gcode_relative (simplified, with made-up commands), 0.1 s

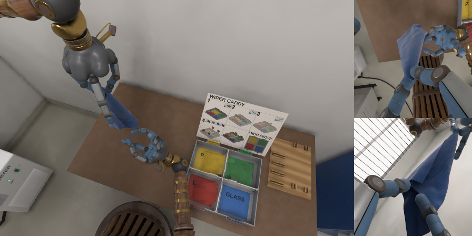R 498 21 338, 5 79 62, 100 -6 0, 20, tips 0 -20 179, 146 0 157, 0 19 178, -146 0 158. L 538 74 603, 0 0 -100, 58 -81 0, 0, tips 0 7 178, 115 0 177, -2 -8 179, -116 0 177. Base. Camera 257 -259 1090, 45 15 -88, 31 -95 0

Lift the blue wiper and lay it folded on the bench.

T1 G91 G1 X-1.1 Y0.7 Z3.0 A0.0 B0.0 C0.0 S20.0
T2 G91 G1 X0.0 Y0.0 Z0.0 A0.0 B0.0 C0.0 S0.1
